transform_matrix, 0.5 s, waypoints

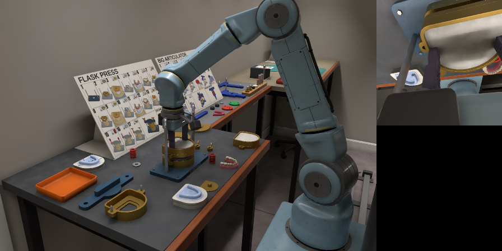R 496 37 86, 0 0 -100, 0 -100 0, 65. Camera 4 786 483, 47 -81 -35, -86 -51 0
matrix: 1.000 -0.001 0.001 0.496 -0.001 -1.000 0.002 0.037 0.001 -0.002 -1.000 0.086; gripper: 0.065

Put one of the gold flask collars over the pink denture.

matrix: 1.000 -0.001 0.000 0.497 -0.001 -1.000 -0.001 0.038 0.000 0.001 -1.000 0.075; gripper: 0.071
